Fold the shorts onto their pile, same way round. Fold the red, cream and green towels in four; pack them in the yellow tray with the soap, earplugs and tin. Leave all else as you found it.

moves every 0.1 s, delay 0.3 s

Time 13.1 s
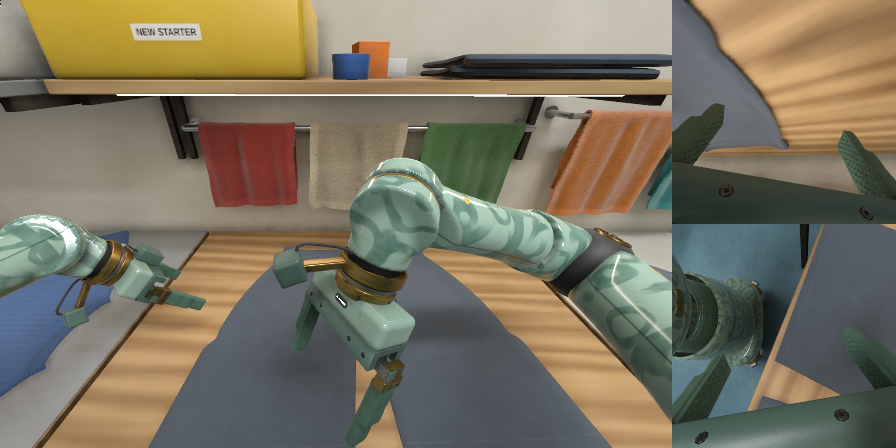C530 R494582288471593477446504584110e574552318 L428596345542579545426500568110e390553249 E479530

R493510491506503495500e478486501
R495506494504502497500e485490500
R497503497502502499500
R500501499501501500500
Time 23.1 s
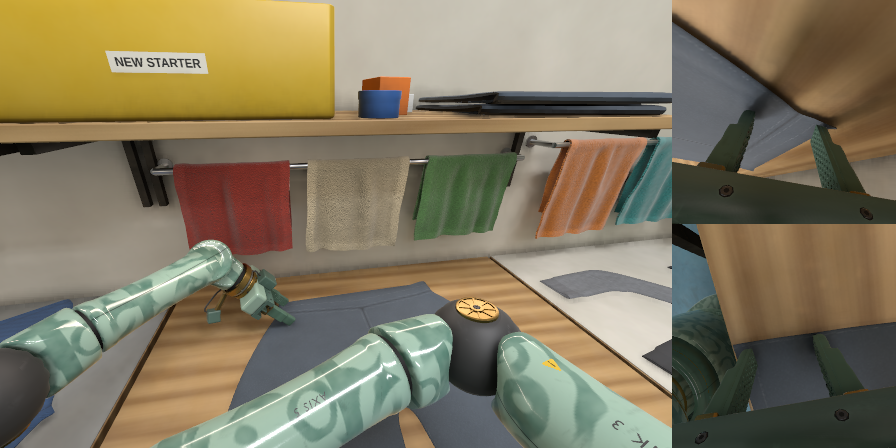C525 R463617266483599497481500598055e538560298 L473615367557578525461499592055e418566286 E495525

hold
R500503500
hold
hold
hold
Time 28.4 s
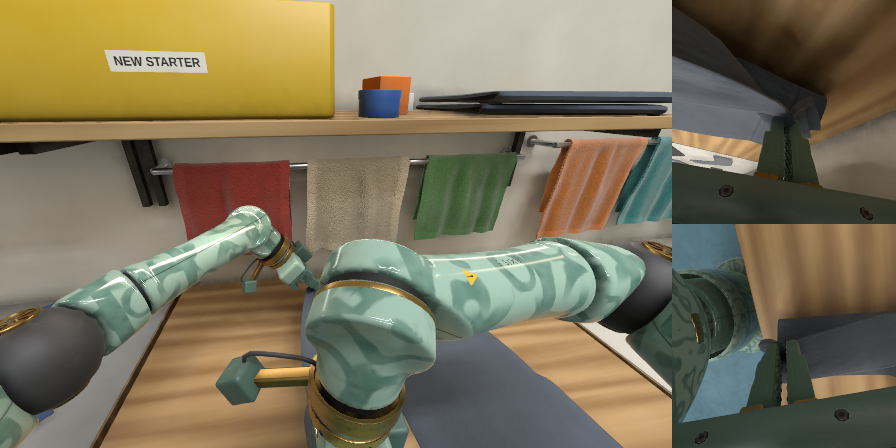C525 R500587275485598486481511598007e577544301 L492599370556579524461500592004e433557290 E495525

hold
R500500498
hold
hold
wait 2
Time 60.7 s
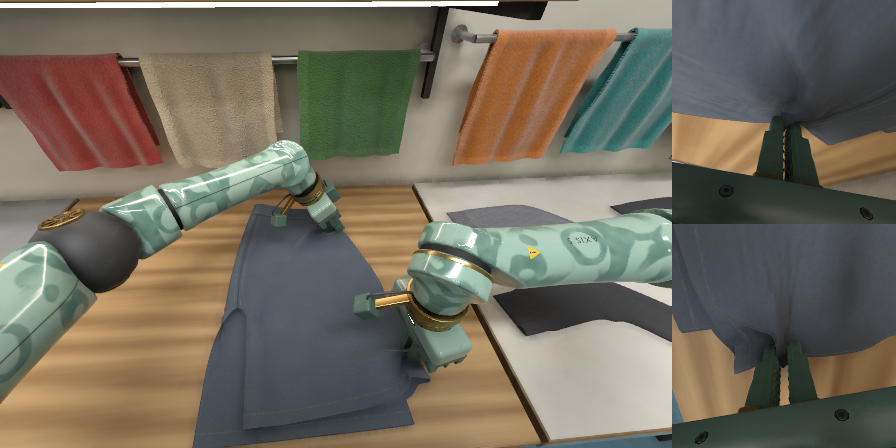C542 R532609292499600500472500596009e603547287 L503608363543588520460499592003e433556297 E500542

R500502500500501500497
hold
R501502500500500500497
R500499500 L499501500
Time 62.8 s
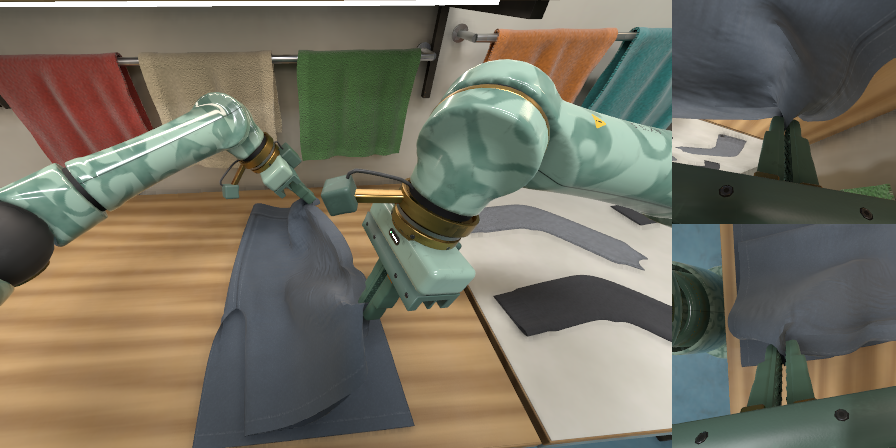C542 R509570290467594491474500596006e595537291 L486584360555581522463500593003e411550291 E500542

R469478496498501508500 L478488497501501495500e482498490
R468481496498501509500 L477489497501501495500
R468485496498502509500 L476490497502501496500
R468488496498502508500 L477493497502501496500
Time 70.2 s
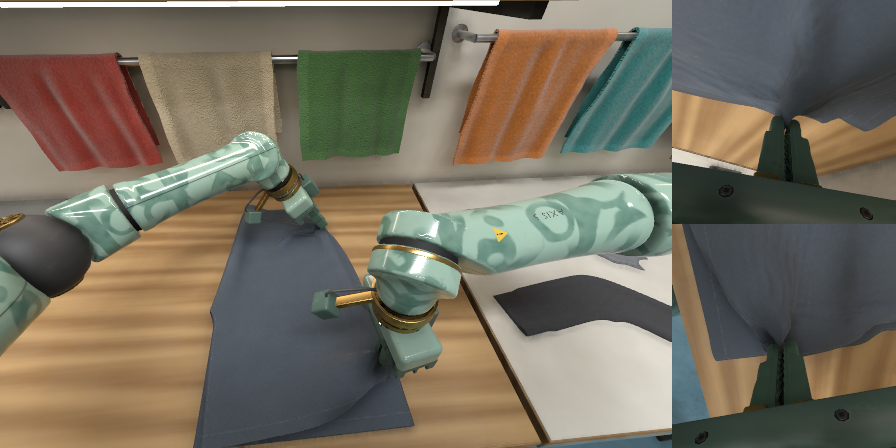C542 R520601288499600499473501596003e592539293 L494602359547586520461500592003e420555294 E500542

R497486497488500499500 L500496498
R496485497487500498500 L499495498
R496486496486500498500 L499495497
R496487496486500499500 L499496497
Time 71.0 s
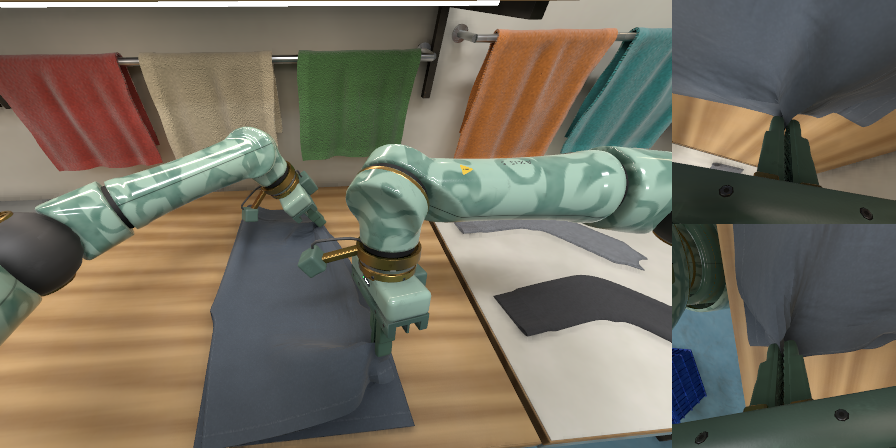C542 R517591286503594465473534590003e587537295 L493599358547586520461500592003e418554293 E500542

R499493495487498496500 L499497496
R500494494487498495500 L499497496
R499494494487497495500 L499497496
R500495494487498495500 L499497495
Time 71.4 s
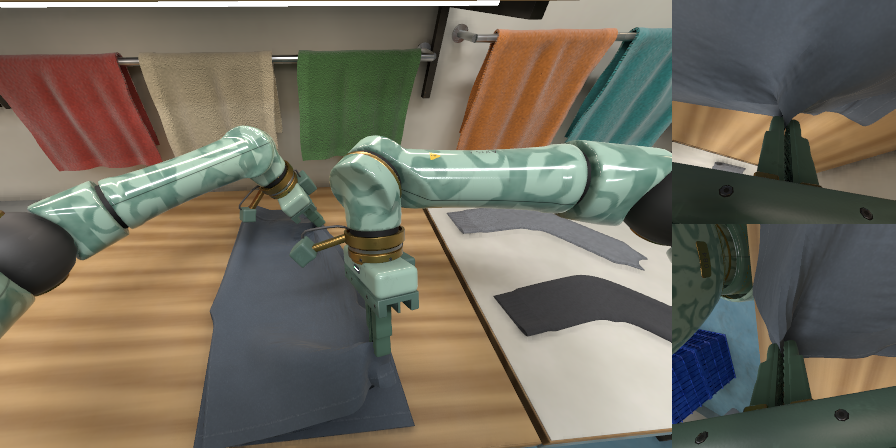C542 R516589284509585448473553581003e581537296 L492598356547586520461500592003e417554293 E500542

R500496494488498496500 L499498495
R500497495490498496500 L499498496
R500497496492498497500
R501498496494499498500 L500499498
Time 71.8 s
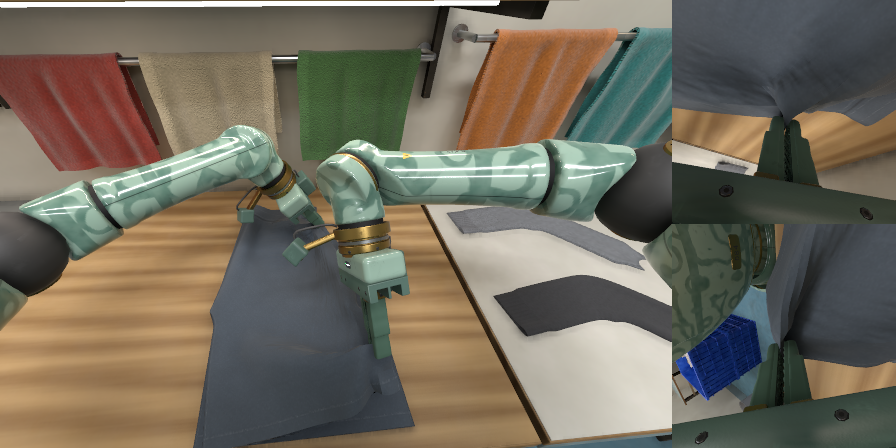C542 R516587282517573433475568568003e575537298 L492597354547586520461500592003e415553293 E500542

hold
hold
R500499499 L500499499
hold
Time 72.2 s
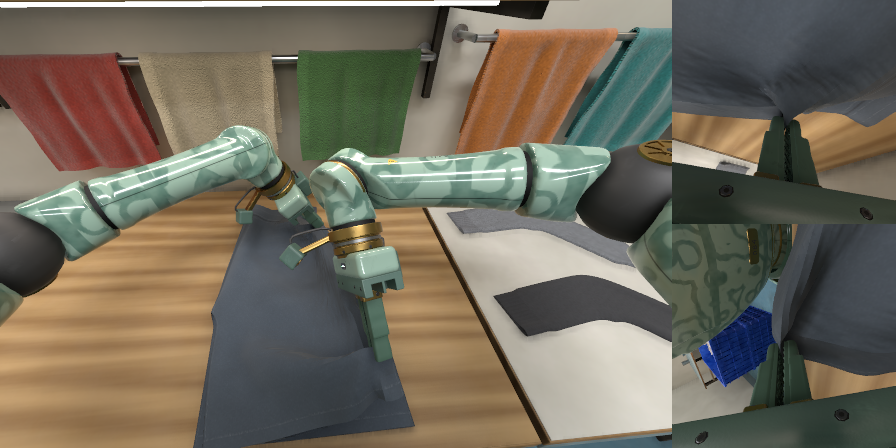C542 R516586281520566428476575562003e573537298 L492597354547586520461500592003e415553292 E500542

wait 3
R501503499 L500499498502500500500
R502506499 L500499497504500501500
R504510499 L500499497506500501500e492497498
R505514499 L500499497508499501500
R505516499 L501498497510500500500
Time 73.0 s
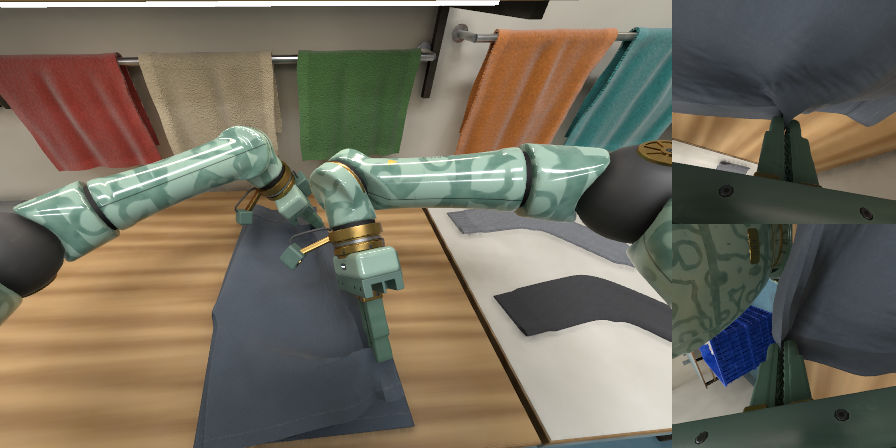C542 R516587281520566428476575562003e573538298 L492597353547586521461498592003e414554292 E500542

R505516499 L501498498511500500500
R505515499 L501498500512500501500
R504514500 L501498501511500501500
R503514503505500501500 L500499504508500501500
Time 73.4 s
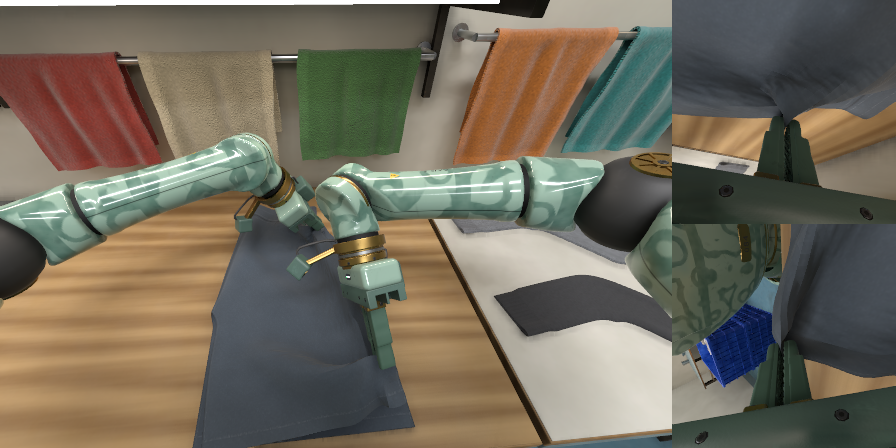C542 R518593281520566428476575562003e574541298 L492597352546583532461487591003e409553290 E500542

R503513507511500501500 L500500507
R502511510514500501500 L501500510
R501510512514500501500 L502501511
R501508510511500501500 L502504510
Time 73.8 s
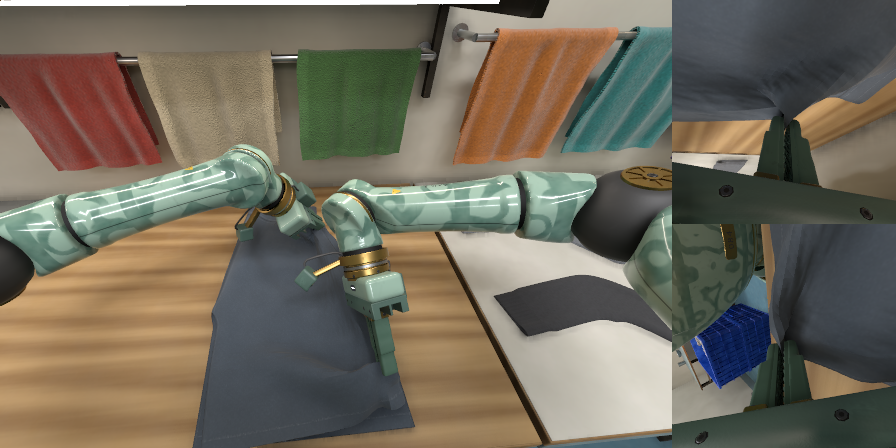C542 R520600282519570431475571566003e576543297 L492596353545579542462474589003e409555289 E500542

R501506506507500501500 L502507507
R500504503 L502510504
R500502501 L502513502
L502512501
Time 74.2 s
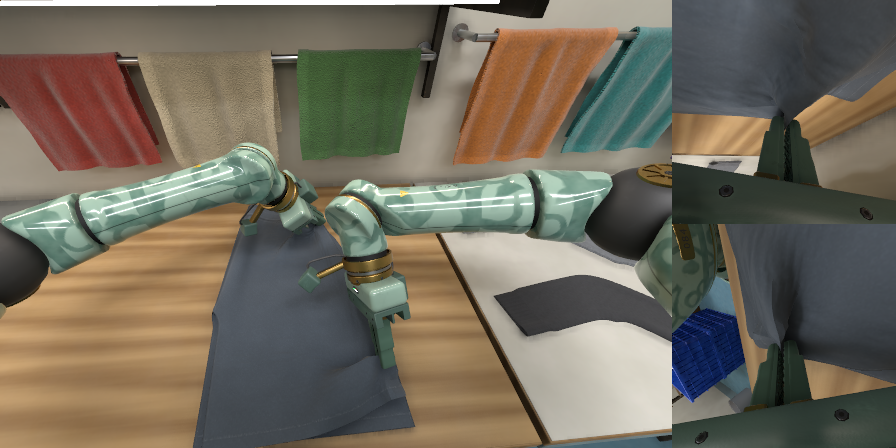C542 R521604286519581444475559577003e578542297 L493598358545579542462474589003e412556291 E500542

R501500500 L502509500
hold
L500501500
hold
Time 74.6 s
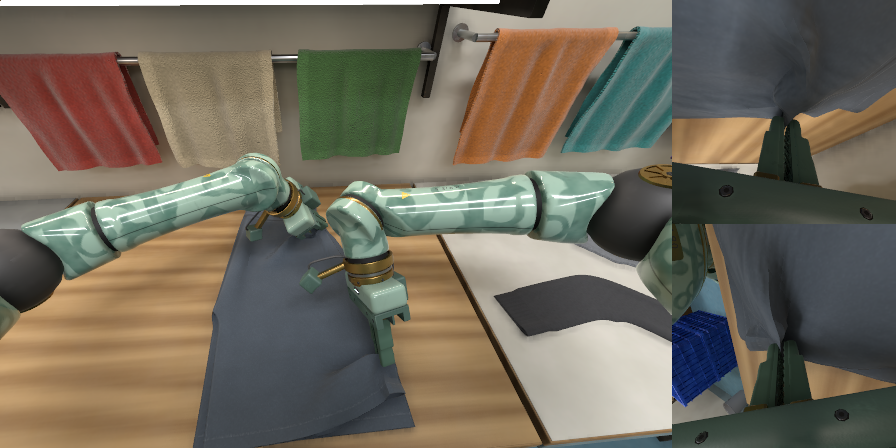C542 R521605287518582446475557578003e578543297 L494603359545579542461474589003e413559291 E500542

hold
R500500499500500500527 L500500499500500500532
hold
hold
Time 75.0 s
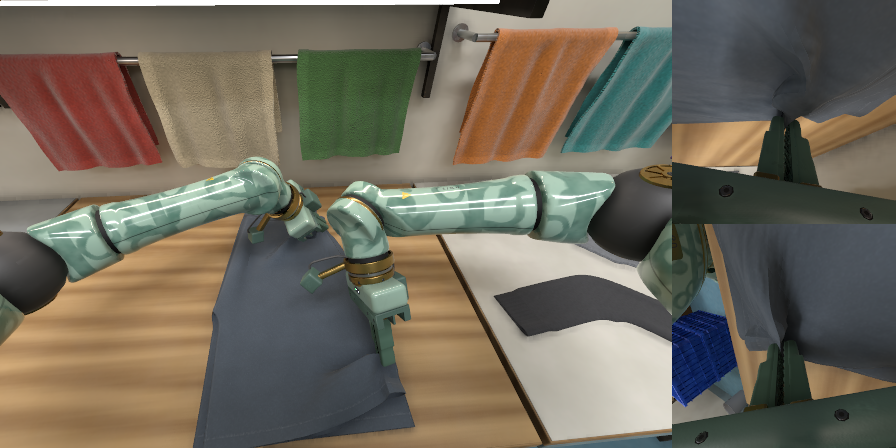C542 R521605287518582446475557578003e578543297 L494604359545579542462474589003e413559291 E500542

hold
hold
hold
hold
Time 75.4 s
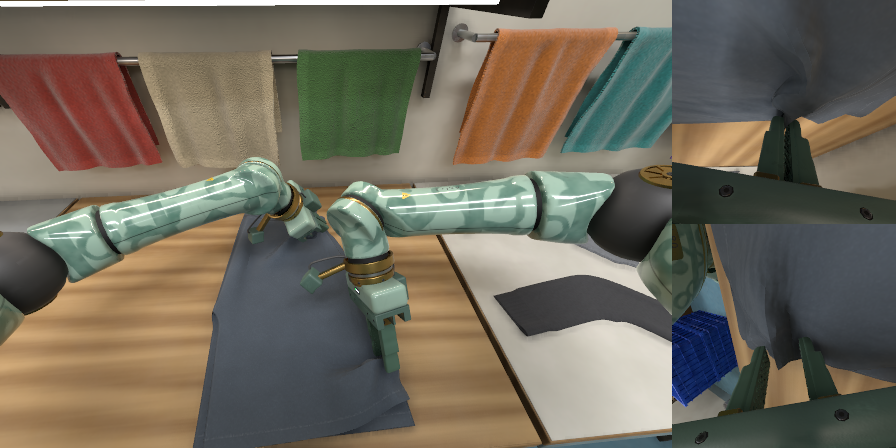C542 R521605287518582445475558578030e578543297 L494604359545579542462474589003e413559291 E500542

hold
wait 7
R499494502 L499494499
R498488504 L498487497
R497480505 L496480495
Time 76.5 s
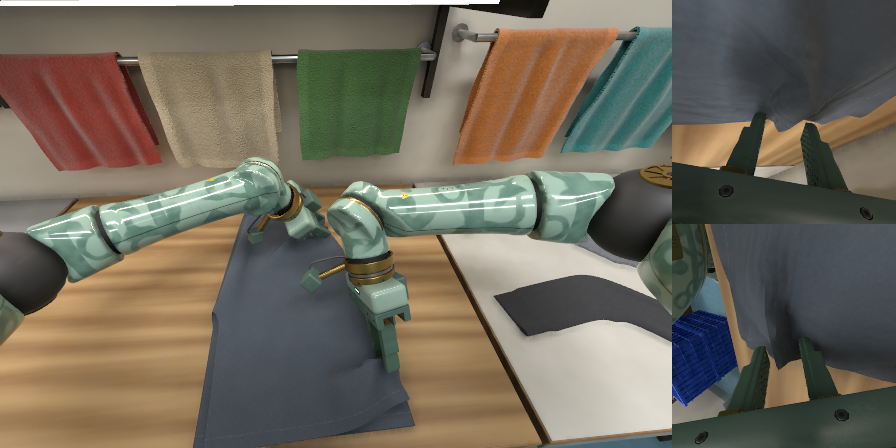C542 R521605287518582445475558578030e578543297 L494604359545579542462474589035e413559291 E500542

R497476506501500500500 L494476493
R497477509502501500500 L490478490498501501500
R497482511504502501500 L487482488496502503500
R498487511507504502500 L484487484493504505500
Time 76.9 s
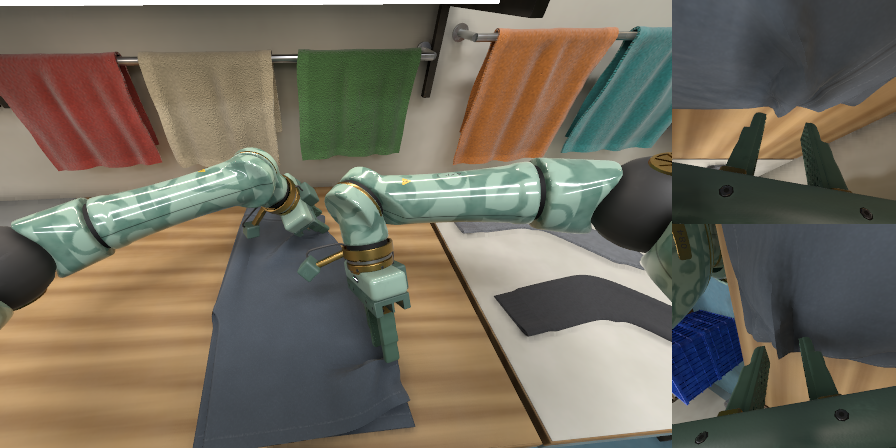C542 R520597290518582446475557578030e577538297 L492597357545579543461474589035e410555290 E500542

R499490512509506502500 L480490479491505507500
R499492511510507502500e511499497 L476493476490505508500
R499494511510507502500 L473495474489505508500
R500495511510507502500 L471496473489506508500
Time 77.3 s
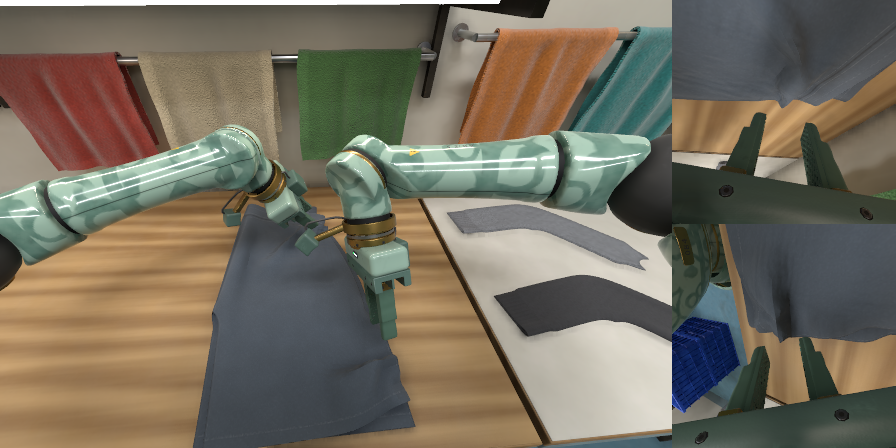C542 R519591295513587453478549584030e579533297 L485591351541585533467480592035e405549289 E500542

R500496513510507502500 L470497471489506508500
R499497513510506503500 L470497472489506508500
R498498514510506503500 L471498473490506509500
R497499516511504502500 L470500475492505510500
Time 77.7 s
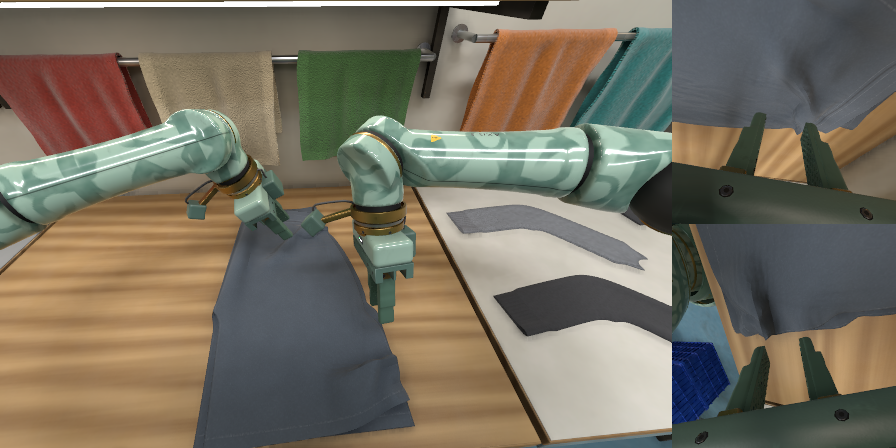C542 R519589300507593465486536592030e583533296 L474589340533593517476491597035e399544285 E500542

R497500519512502501500 L470501476495504511500
R495502521512501501500 L470502478497504512500
R494503522512500501500 L471504479498504512500
R494504522511500501500 L474505481498504511500
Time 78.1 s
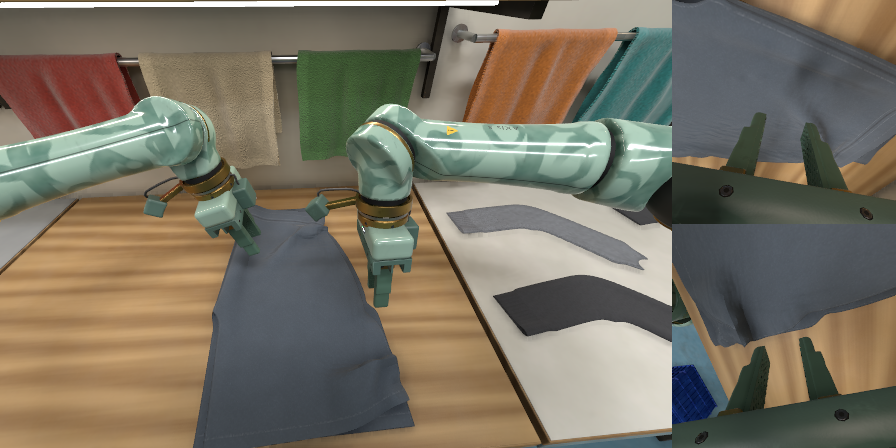C542 R518589307502598480491520598030e585532295 L461589329521598504484499599035e393540281 E500542

R494504521510500501500 L477504483498503510500
R495503515507500501500 L482503488498502508500
R497502511505500501500 L488502492499502506500
R498501506 L494501495
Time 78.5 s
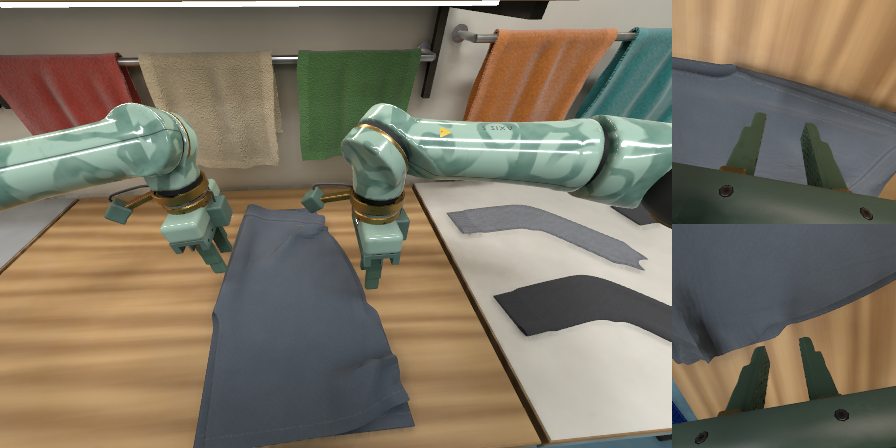C542 R515591317501600496491504600030e583532295 L450591321505600501489499599035e389537278 E500542

L498500498
hold
hold
R493504501500500500540 L506505499500500500540
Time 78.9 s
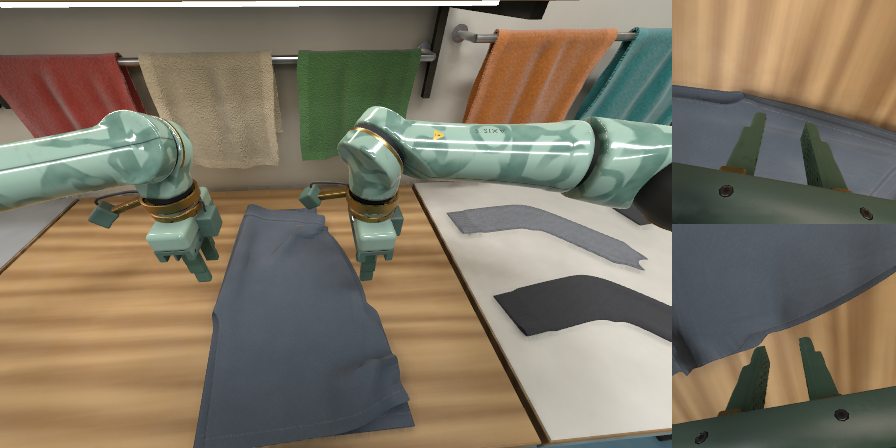C542 R514592320500600500491500600030e582532296 L447592319500600500491500600035e388536277 E500542

R485509504500500500540 L512510499500500500540
R483512505500500500540 L514513499500500500540
R485513504500500500540 L512513500500500500525
R488514503501500500540 L509514499
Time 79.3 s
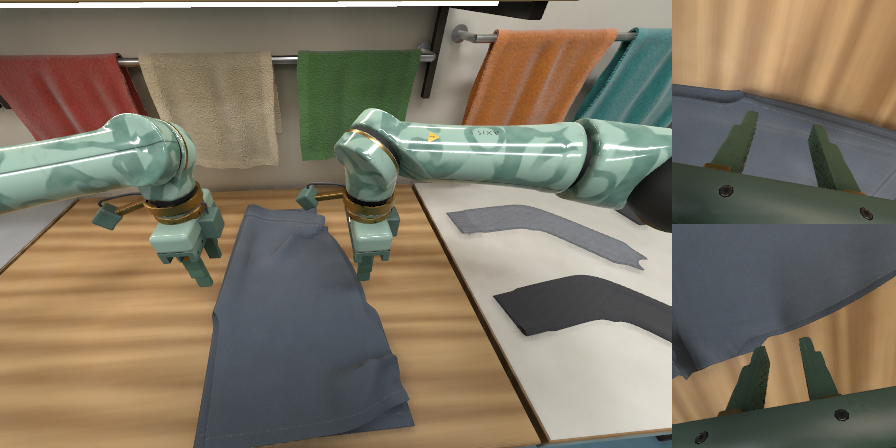C542 R511594321500600500491500600030e579534297 L449594319500600500491500600075e389538278 E500542

R490516502501500500540 L507516500
R492517501500500501530 L506517500e505506504
R495516501 L504517499
R497511500500500500500 L502511499
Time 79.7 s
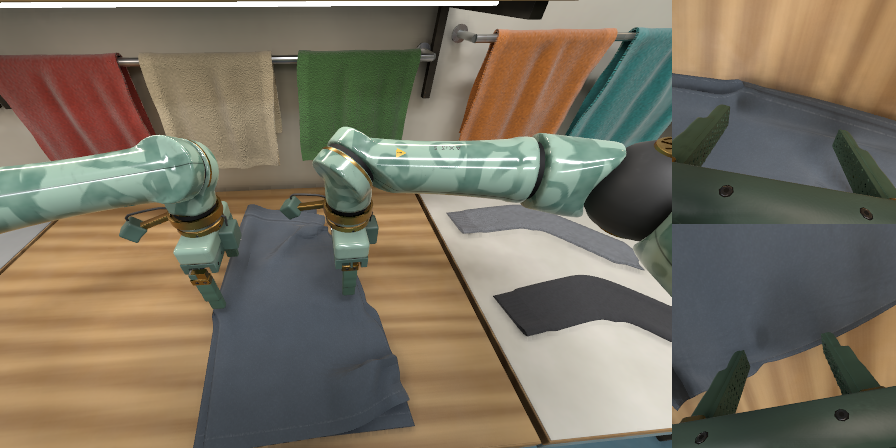C542 R506600323501600500491500600085e573537298 L453600319500600500491500600100e392541281 E500542

hold
hold
hold
hold
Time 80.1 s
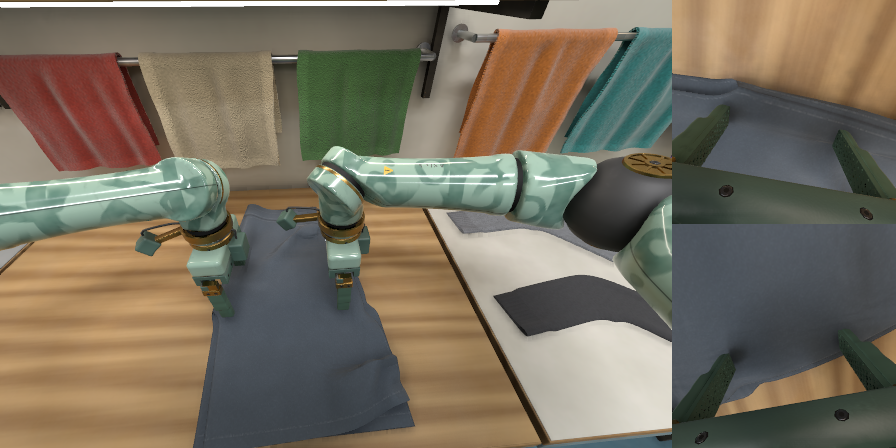C542 R504605323500600500491500600100e571540298 L454605319500600500491500600100e393543281 E500542

R500503499 L500503500
R500507499 L500507500
R500509500 L500508499
R500508500 L500507499
R500506499
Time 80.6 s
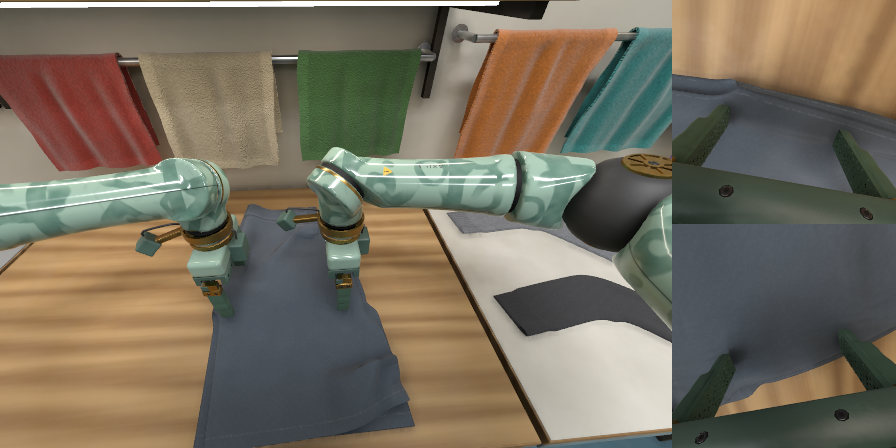C542 R504606323500600500491500600100e571541298 L454606319500600500491500600100e393544281 E500542

R500504499
R500504500
hold
hold
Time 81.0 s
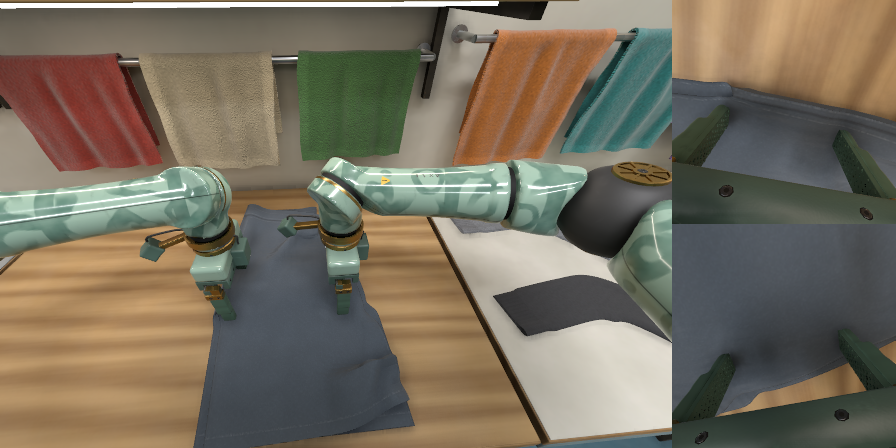C542 R504609323500600500491500600100e571543299 L454608319500600501491499600100e393545281 E500542

R500503499 L500503500
hold
hold
R500502500
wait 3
R500503499500500500490 L500502499499500500490
R500503499500500500490 L500502499499500500490
R500502500500500500490 L500503500500500500490
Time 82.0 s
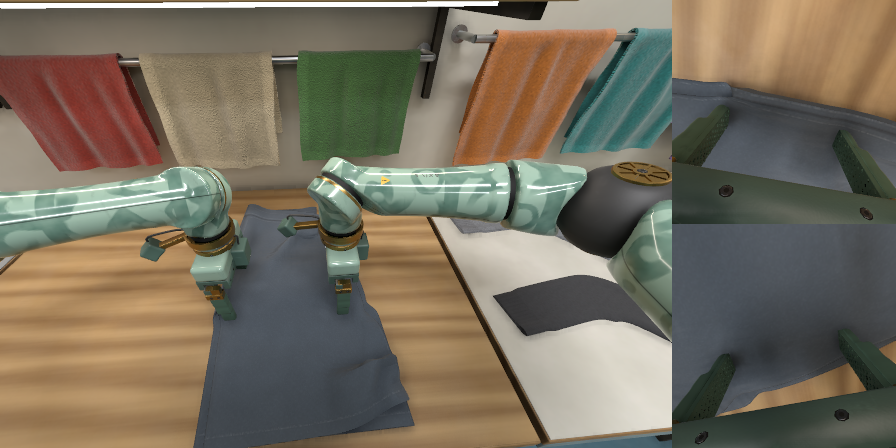C542 R504609323500600500491500600100e571543299 L454608319500600501491499600100e393545282 E500542

R500503500500500500490 L500503500500500500490
R500503500500500500490 L500502499499499500490
R501503500500500500490 L500502499499499500490
R501503500500500500490 L500503500500500500490
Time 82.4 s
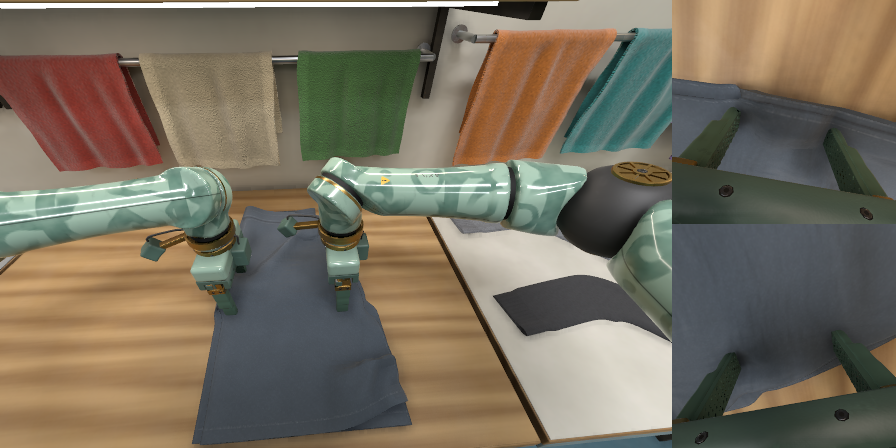C542 R504609323500600500491500600081e571543299 L454608319500600501491499600081e393545282 E500542

R500502500500500500490 L500503500500500500490
R500503500500500500490 L500502499499500500490
R500503500500500500490 L500502499499500500490
R501503500500500500490 L500503499500500500490
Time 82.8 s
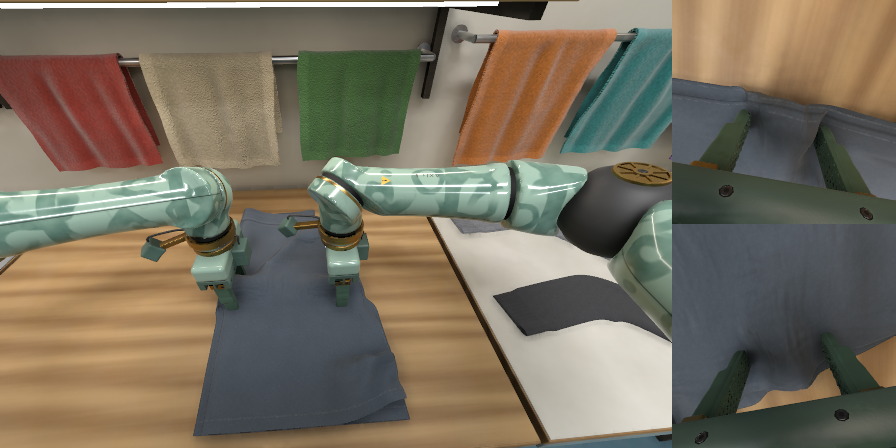C542 R504609323500600500491500600062e571543299 L454608319500600501491499600062e393545282 E500542

R501503499500500500490
L499503500499500500503
hold
hold
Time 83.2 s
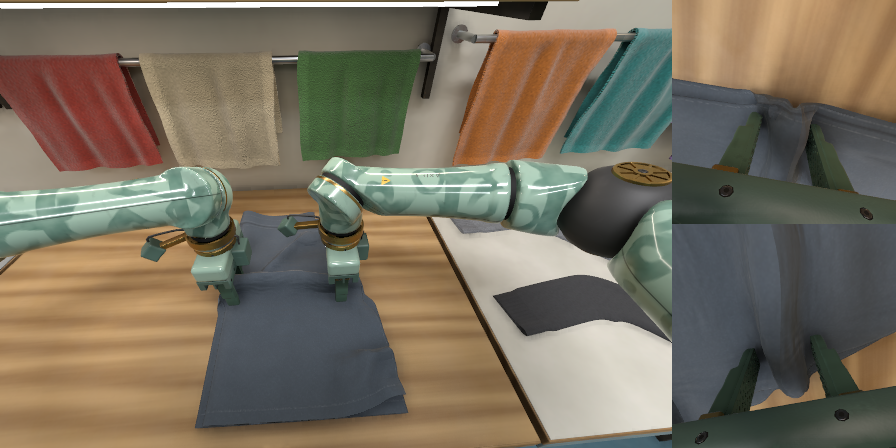C542 R504609323500600500491500600043e571543299 L455608319500600501491499600042e393545282 E500542

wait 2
R500503500500499500503
L500502499
hold
L500503500
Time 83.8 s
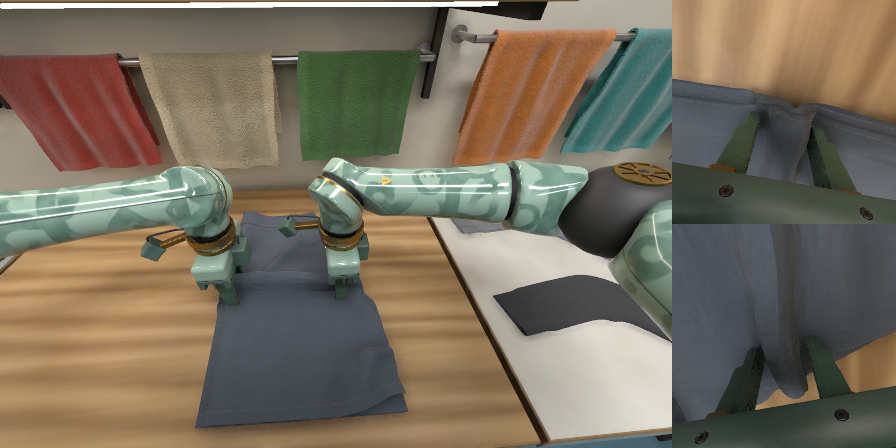C542 R504609323500600501491499600045e571543299 L454608319500600500491500600045e393545282 E500542

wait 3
R500504499500500500490 L499503499500500500490
R500503499500500500490 L499503499500500500490
R501503500500500500490 L500503500500500500490
R501504500499500499490 L500503500499500500490
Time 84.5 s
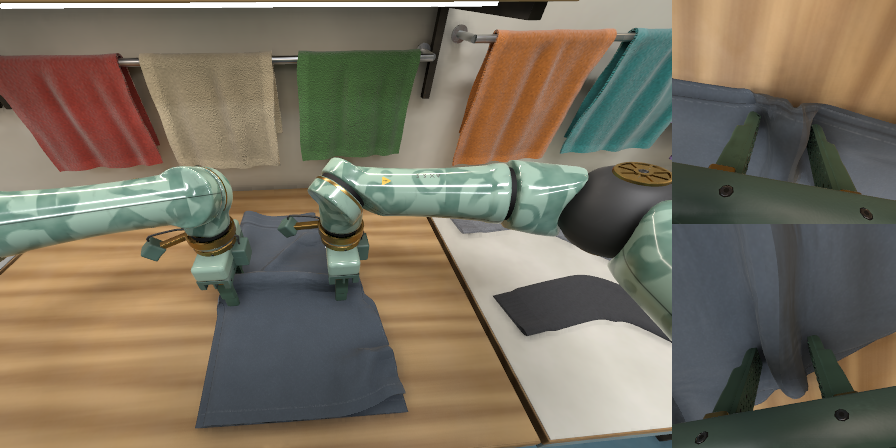C542 R504609323500600501491499600045e571543299 L454608319500600500491500600043e393545282 E500542

R501504500499500499490 L500503499499500500490
R500503500500500500490 L499503499499500500490
R500503499500500500491 L499503499500500500490
R501504499500500500491 L500503499500499500491
